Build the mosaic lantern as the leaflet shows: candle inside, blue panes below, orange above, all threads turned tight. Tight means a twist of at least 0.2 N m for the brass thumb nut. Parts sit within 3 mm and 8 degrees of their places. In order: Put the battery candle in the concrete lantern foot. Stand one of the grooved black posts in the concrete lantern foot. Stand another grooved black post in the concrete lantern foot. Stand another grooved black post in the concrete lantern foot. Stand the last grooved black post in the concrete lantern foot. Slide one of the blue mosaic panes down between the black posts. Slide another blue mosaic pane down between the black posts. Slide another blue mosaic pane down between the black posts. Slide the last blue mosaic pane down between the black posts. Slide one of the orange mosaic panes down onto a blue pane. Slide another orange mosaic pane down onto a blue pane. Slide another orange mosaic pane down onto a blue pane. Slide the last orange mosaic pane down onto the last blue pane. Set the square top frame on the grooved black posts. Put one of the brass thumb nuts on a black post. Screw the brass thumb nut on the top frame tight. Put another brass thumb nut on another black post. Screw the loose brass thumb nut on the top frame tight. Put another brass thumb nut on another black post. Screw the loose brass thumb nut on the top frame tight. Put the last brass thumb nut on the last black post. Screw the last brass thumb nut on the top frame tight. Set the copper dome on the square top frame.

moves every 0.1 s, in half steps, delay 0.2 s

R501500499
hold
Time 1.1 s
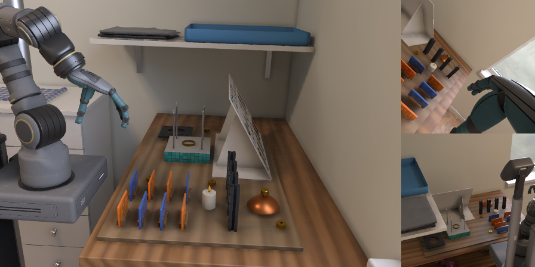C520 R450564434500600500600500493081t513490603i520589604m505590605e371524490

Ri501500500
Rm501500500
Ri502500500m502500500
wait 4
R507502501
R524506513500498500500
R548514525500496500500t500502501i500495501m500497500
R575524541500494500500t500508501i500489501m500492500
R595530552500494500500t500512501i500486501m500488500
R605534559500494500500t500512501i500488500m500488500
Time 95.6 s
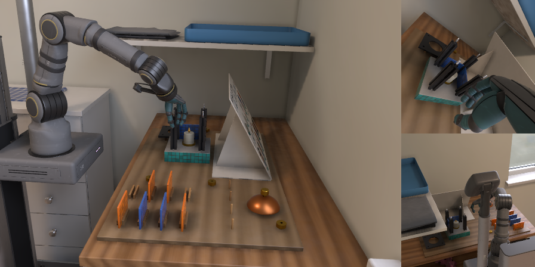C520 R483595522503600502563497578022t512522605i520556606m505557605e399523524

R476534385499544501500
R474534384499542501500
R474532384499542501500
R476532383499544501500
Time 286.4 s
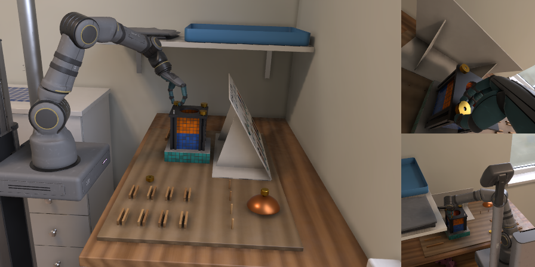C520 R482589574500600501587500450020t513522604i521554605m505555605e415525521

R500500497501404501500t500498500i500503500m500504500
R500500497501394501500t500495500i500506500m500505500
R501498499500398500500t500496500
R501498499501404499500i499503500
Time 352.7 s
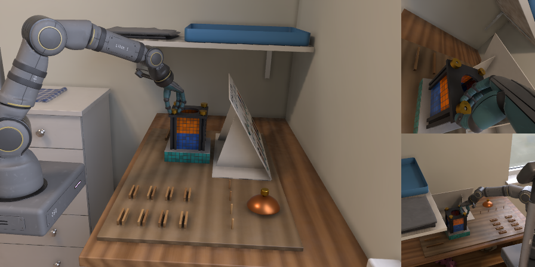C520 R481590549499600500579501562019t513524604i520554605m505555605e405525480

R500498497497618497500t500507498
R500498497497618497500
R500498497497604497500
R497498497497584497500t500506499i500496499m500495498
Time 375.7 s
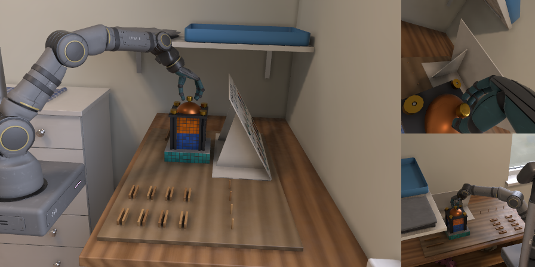C520 R494581561502600501596498527034t512516604i520563606m505563605e413534495

R473424499t500487500i500513500m500512500
R459434499
R452452500499500501500m500506500
R449470500
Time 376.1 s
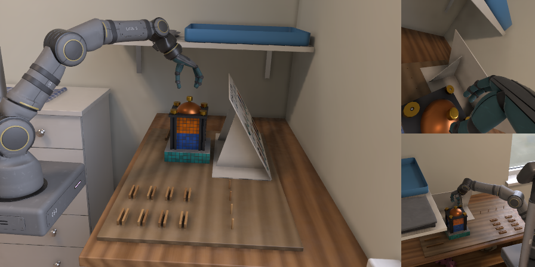C520 R491569561502600501596498527052t512507605i520572606m505572605e412534494

R448480499
R446486500
R448488499500500503500
R452490500
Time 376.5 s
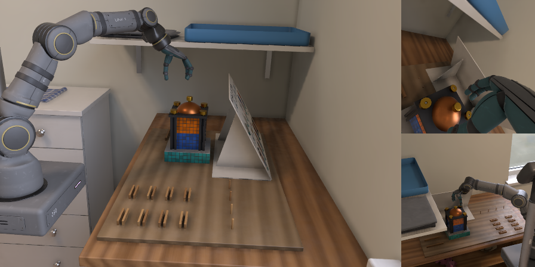C520 R481563562501600501596499527060t512503604i520576606m505575605e407530492

R458490497
R472492497
R487496499
hold
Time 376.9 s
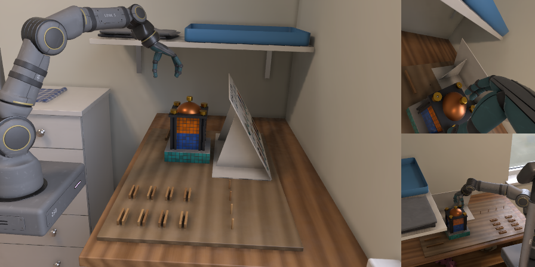C520 R472562562500600501596499527060t512503604i520576606m505575605e402526489

hold
hold
hold
hold
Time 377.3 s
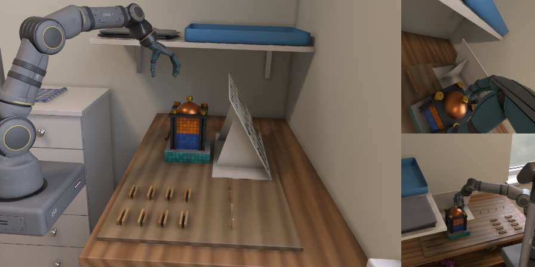C520 R471561562500600500596500527060t512503604i520576606m505575605e401526489

hold
hold
hold
hold
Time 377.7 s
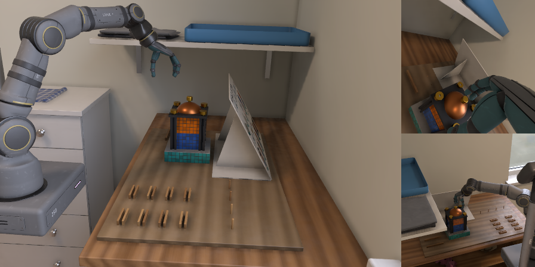C520 R471561562500600500596500527060t512503604i520576606m505575605e401526489

hold
hold
hold
hold
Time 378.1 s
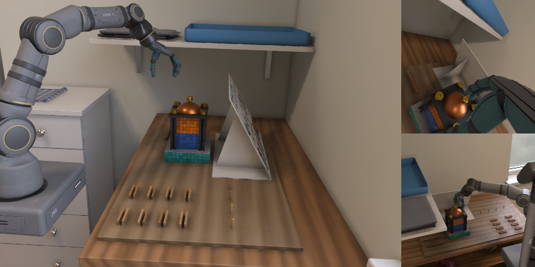C520 R471561562500600500596500527060t512503604i520576606m505575605e401526489

done
